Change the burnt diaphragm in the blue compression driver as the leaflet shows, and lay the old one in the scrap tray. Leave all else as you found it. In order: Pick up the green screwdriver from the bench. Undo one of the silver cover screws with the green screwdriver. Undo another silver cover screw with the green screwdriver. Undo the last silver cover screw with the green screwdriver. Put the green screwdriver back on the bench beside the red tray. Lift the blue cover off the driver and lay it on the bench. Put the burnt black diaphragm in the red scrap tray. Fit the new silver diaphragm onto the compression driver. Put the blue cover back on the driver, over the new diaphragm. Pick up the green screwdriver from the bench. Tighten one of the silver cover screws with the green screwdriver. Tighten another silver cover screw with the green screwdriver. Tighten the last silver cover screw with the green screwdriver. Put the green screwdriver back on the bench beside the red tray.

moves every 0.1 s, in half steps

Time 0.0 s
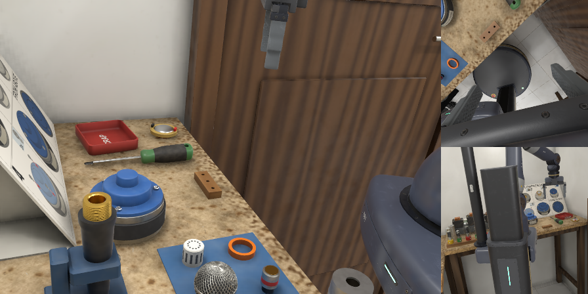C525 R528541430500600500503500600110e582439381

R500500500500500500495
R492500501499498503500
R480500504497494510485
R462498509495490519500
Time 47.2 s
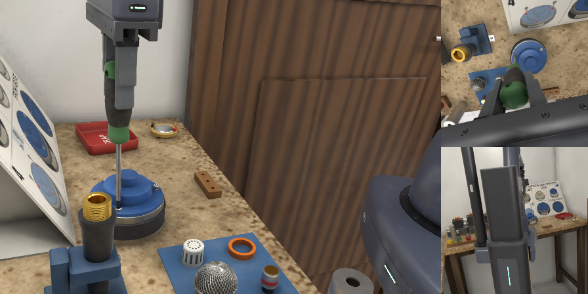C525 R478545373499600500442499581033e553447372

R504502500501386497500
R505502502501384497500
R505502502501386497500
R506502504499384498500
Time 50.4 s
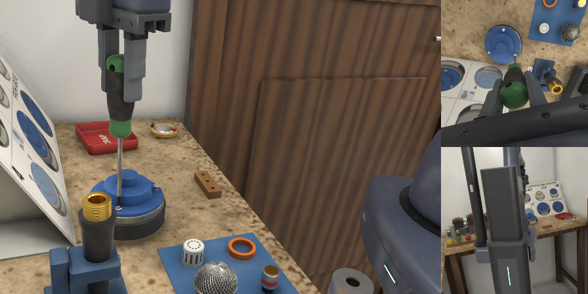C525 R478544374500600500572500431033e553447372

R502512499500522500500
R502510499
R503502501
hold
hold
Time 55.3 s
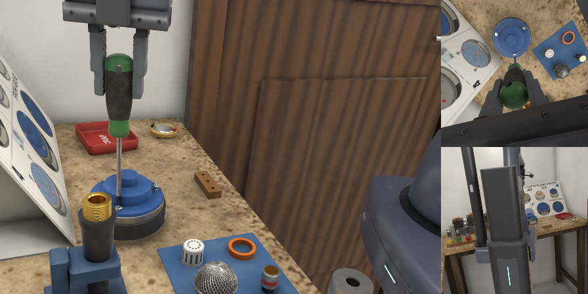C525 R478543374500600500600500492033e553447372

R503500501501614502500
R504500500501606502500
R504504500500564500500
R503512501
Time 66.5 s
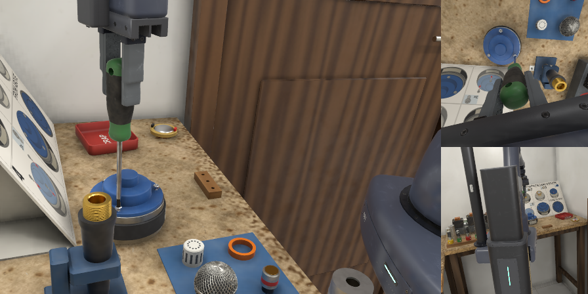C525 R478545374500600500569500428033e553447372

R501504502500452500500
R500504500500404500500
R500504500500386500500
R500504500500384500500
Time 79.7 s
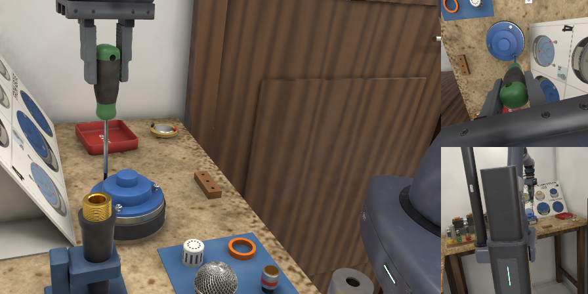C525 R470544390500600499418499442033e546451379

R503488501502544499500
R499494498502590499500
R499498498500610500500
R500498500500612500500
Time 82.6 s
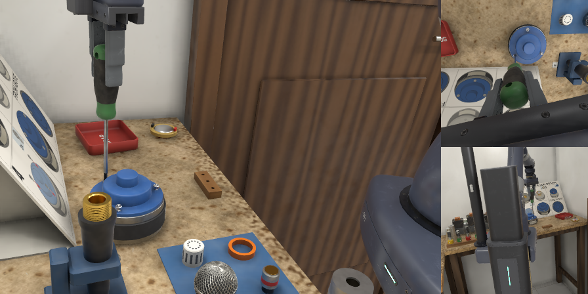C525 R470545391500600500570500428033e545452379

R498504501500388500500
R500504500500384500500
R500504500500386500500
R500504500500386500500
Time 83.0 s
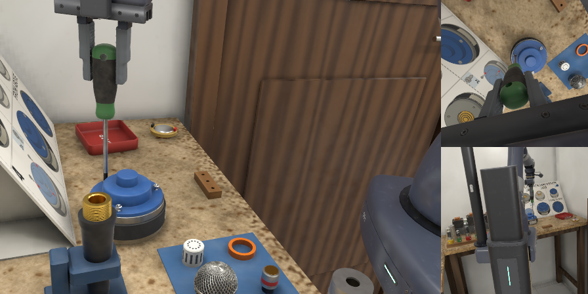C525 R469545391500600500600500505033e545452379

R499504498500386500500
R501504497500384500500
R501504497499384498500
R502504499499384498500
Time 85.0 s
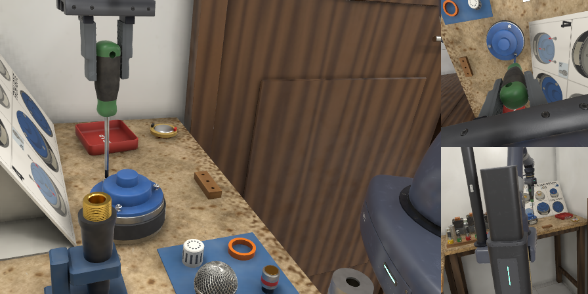C525 R470543390500600500411500455033e546451379

R499498498500608500500
R500498500500612500500
R500498500500610500500
R500498500500614500500
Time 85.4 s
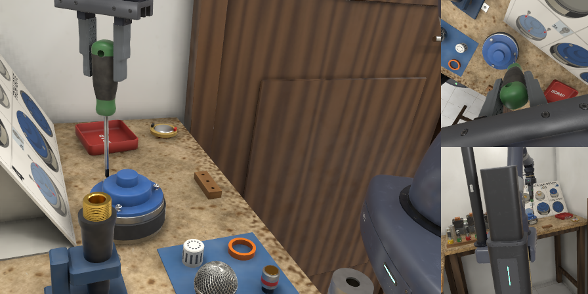C525 R469543390500600500407500536033e546451379

R500498500500612500500
R501498502501610502500
R501500502501612502500
R501498502500614500500
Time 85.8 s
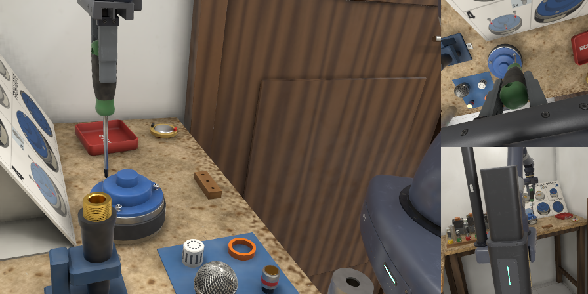C525 R469543390500600500466500594033e546451379

R501498502500612500500
R501498502500612500500
R503498501500610500500
R503498503501614502500
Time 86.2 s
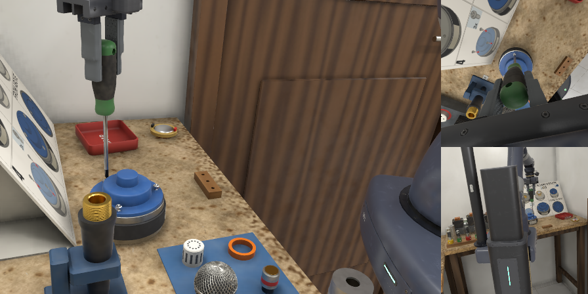C525 R469543391500600500548500588033e545452379

R501500504501614502500
R503498501500610500500
R503498501500612500500
R503498501501612502500
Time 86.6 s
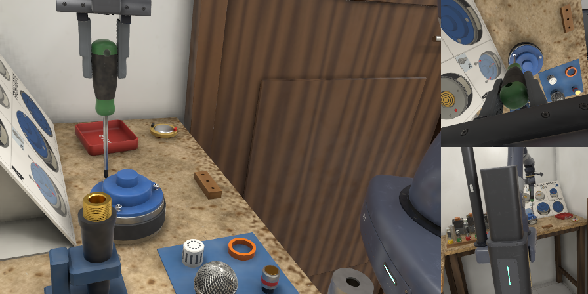C525 R469543391500600500598500521033e546452379

R503498503501612502500
R504498500500614500500
R504498500500612500500
R504500500500606500500
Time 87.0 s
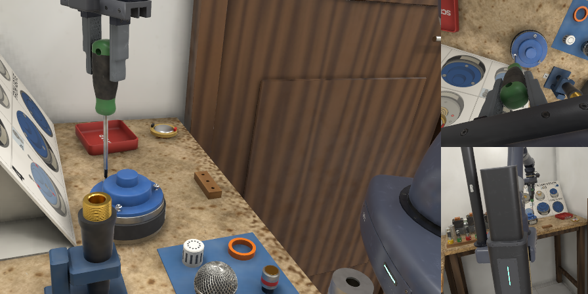C525 R469543391500600500579500439033e546451379

R503506501500562500500
R502512499500522500500
R502508499
R503504501
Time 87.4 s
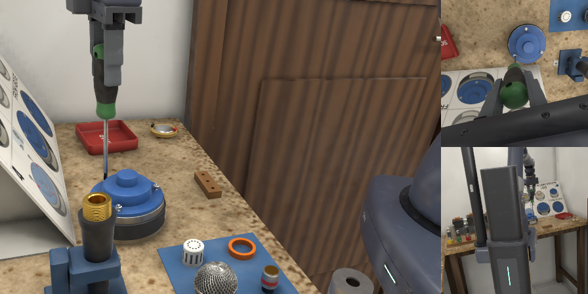C525 R470545391500600500558500419033e545452379

hold
hold
R501504502500452500500
R500504500500404500500
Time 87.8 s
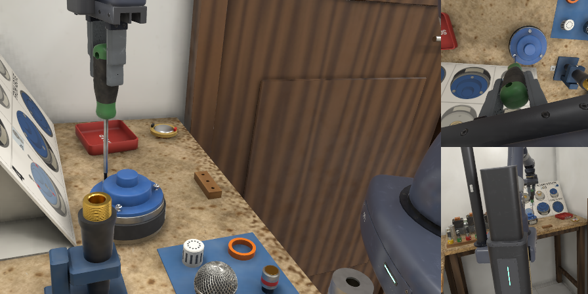C525 R470545391500600500577500436033e546452379

R500504500500386500500
R500504500500386500500
R500504500500386500500
R499504498500384500500
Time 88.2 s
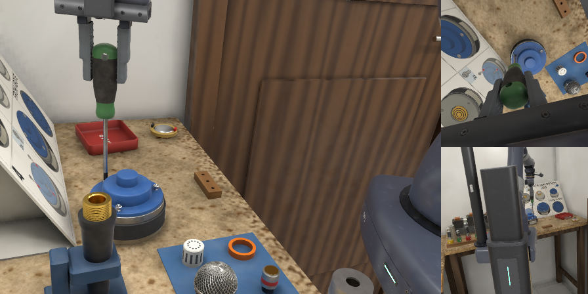C525 R469545391499600500599501516033e545452379

R499504498499388498500
R499504498499386498500
R502504499499384498500
R504504499500386500500
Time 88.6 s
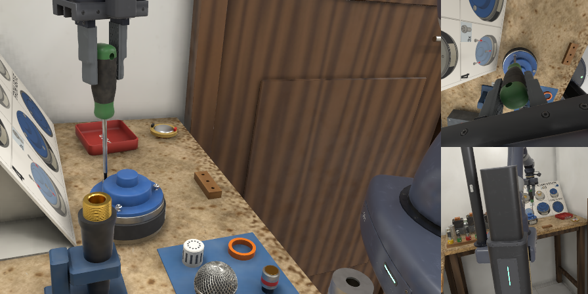C525 R469545391500600500553500585033e545452379

R504504499500388500500
R504504499499386498500
R504504499501386497500
R504504499501386497500
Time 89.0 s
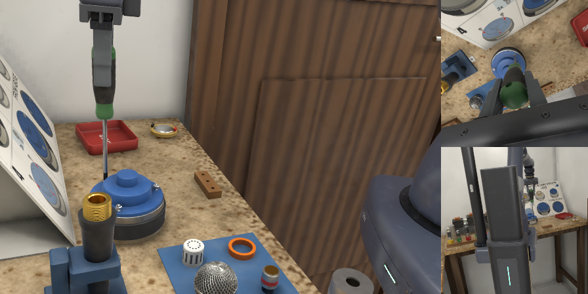C525 R469545390499600500472500596033e545452379

R504504499501384497500
R504504500499384498500
R505504502499386498500
R505504502501386497500
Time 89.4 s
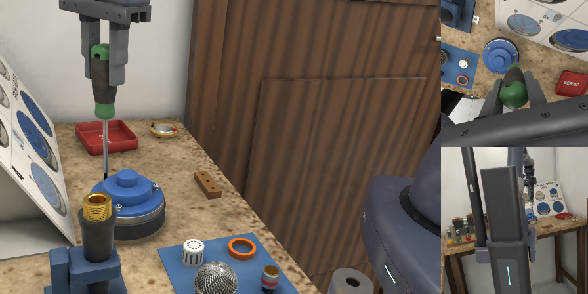C525 R469545390499600499409500541033e546451379

R504504500502386499500
R505504502502384499500
R503504503502384499500
R503502503501392497500
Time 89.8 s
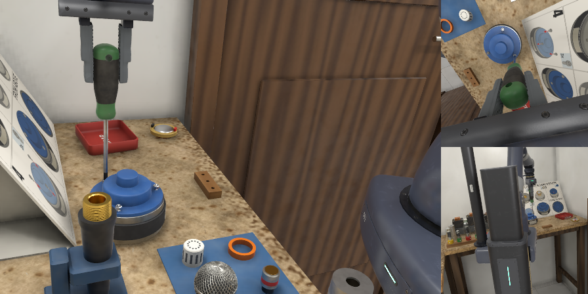C525 R470545390500600500409499458033e546451379

R503496503502432499500
R503490503502484499500
R503488501502542499500
R500494500500590500500
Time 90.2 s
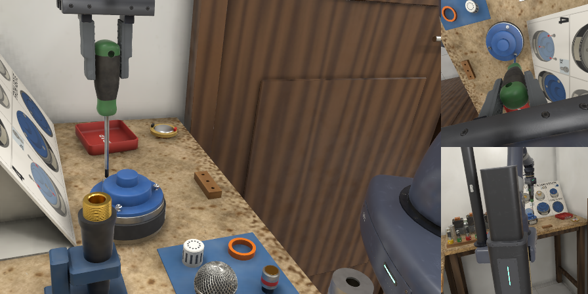C525 R470543390500600500407500463033e546451379

R500498500500610500500
R500498500500612500500
R499498498500612500500
R500498500500614500500
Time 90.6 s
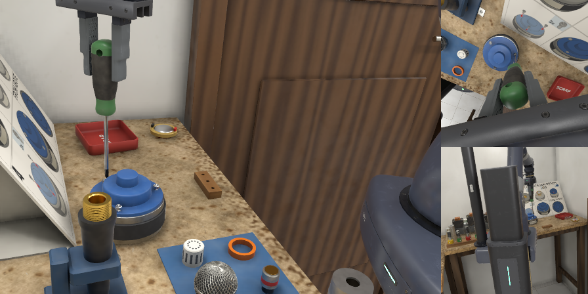C525 R469543390500600500411500545033e546451379

R500498500500612500500
R501498502501612502500
R501500502501610502500
R501498502500610500500
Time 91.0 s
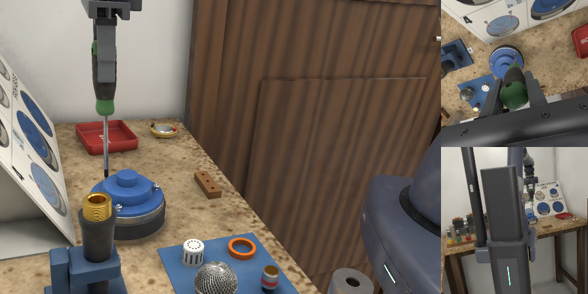C525 R469543390500600500476500597033e546451379

R501498502500614500500
R501498502500612500500
R501498502500612500500
R501498504500610500500
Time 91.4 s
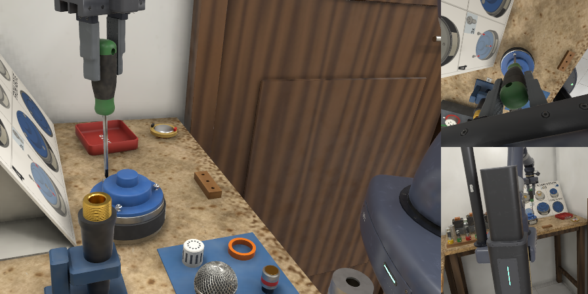C525 R469543391500600500558500581033e545452379

R503500503501612502500
R503500501501612502500
R503498501500612500500
R503498501500614500500
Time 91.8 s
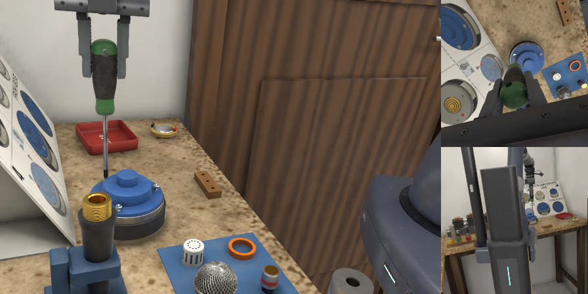C525 R469543391500600500599500510033e546451379

R503498501500612500500
R504498500501614502500
R504498500501610502500
R504498500500604500500
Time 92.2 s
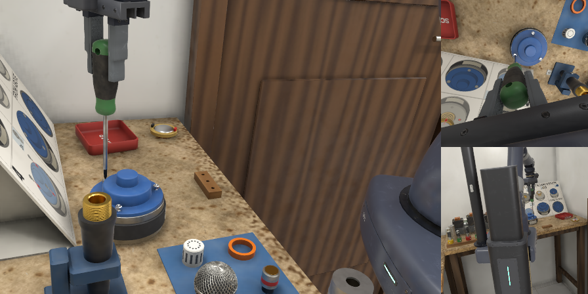C525 R470543391500600500573500432033e546451379

R503506501500562500500
R503512501500522500500
R502510499
hold
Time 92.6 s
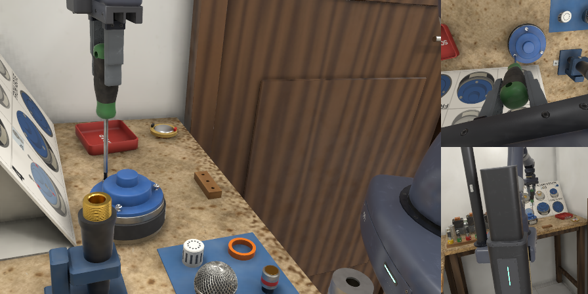C525 R470545391500600500559500419033e546451379

hold
R501504502500452500500
R501504502500404500500
R500504500500388500500
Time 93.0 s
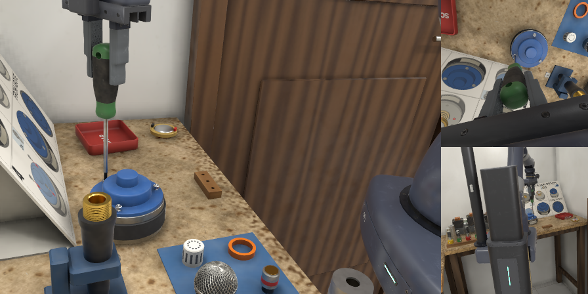C525 R469545391500600500589500454033e546451379

R500504500500386500500
R500504500499388498500
R500504500499384498500
R502504499499384498500
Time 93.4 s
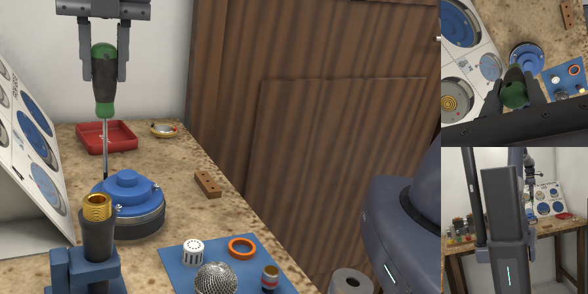C525 R469545391500600500593500537033e545452379

R501504497500388500500
R501504497499388498500
R501504497499384498500
R504504499499384498500
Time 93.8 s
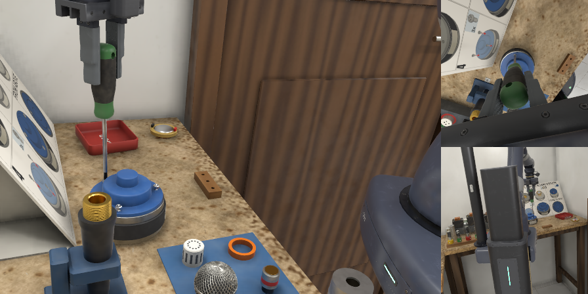C525 R469545390500600500535500594033e545452379

R504504499500384500500
R504504499499384498500
R504504499501384497500
R504504500501386497500
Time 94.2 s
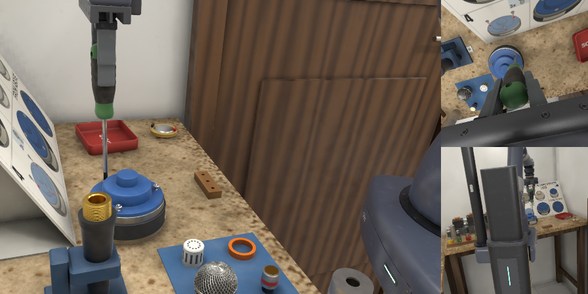C525 R469545390499600500451500587033e545452379

R505504502499386498500
R505504502499386498500
R506504500502384499500
R504504500502386499500
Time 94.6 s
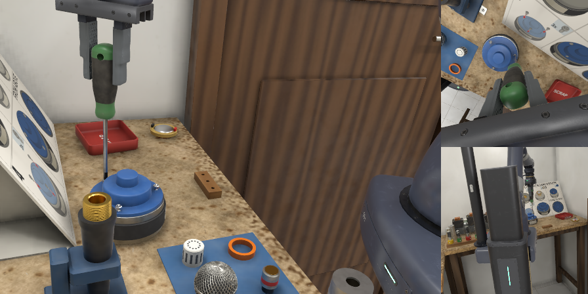C525 R470544390499600500402499520033e546451379

R505504502501388497500
R504504505501386497500
R504502505500394500500
R503496503502434499500
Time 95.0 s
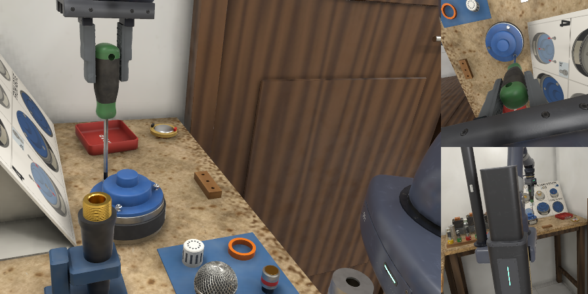C525 R470544390500600499416499445033e546451379

R503490501502484499500
R503488501502542499500
R500494500500588500500
R499498498500608500500
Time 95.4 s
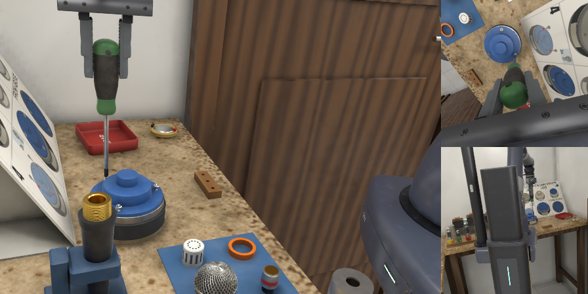C525 R470543390500600500401500483033e546451379

R500498500500610500500
R500498500500612500500
R500498500500612500500
R500498500500610500500
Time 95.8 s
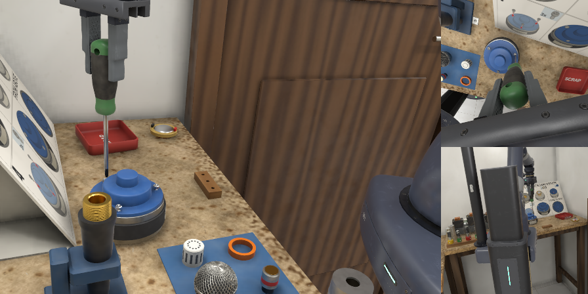C525 R469543390500600500422500563033e546451379

R501498502500612500500
R501500502500614500500
R501500502500612500500
R501498502501614502500
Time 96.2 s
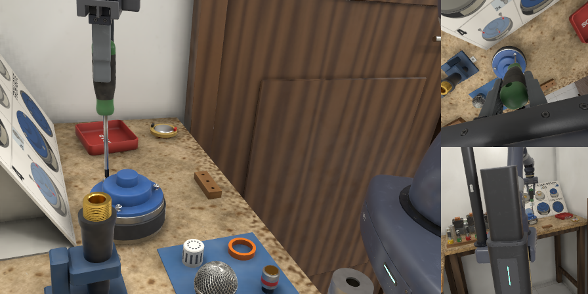C525 R469543390500600500497500600033e546451379

R501498502501612502500
R503498501500612500500
R503498501500610500500
R501498504500612500500
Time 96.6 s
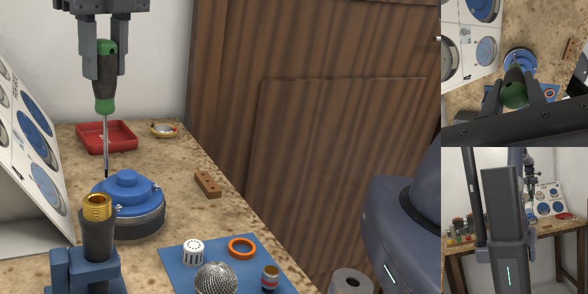C525 R469543391500600500574500567033e546451379

R501498504500612500500
R503498501500610500500
R504498500500614500500
R504498500501610502500
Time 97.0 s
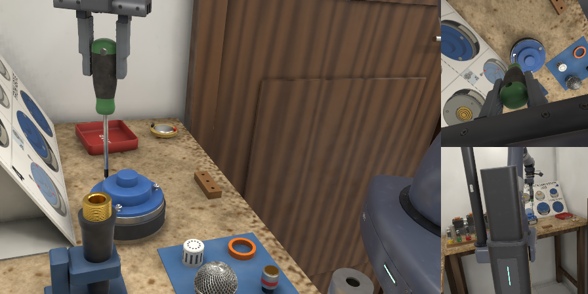C525 R469543391500600500599500488033e546451379

R503498501501612502500
R503498501500612500500
R504500500500602500500
R504506500500564500500
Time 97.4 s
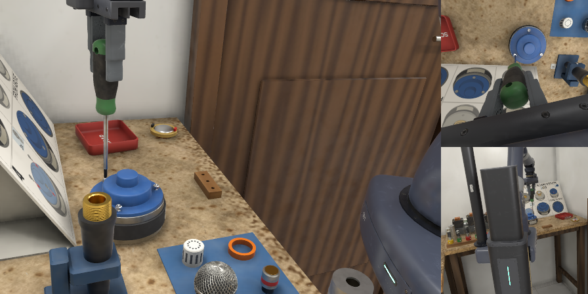C525 R470543391500600500562500422033e546451379

R503512501
R501510502500504500500
hold
hold
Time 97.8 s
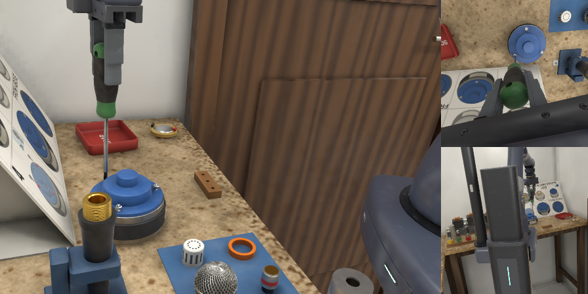C525 R470544391500600500559500419033e546451379

R500504500500452500500
R500504500500404500500
R500504500500386500500
R500504500500386500500
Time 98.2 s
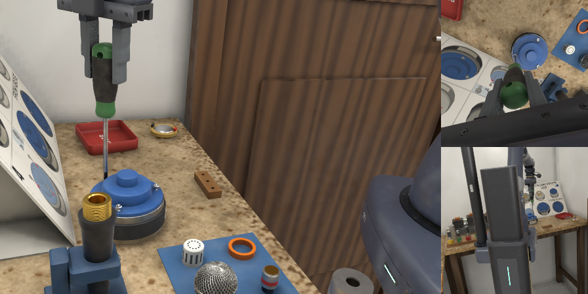C525 R469544391500600500596500473033e545452379

R500504500500386500500
R499504498500386500500
R501504497499388498500
R501504497499384498500
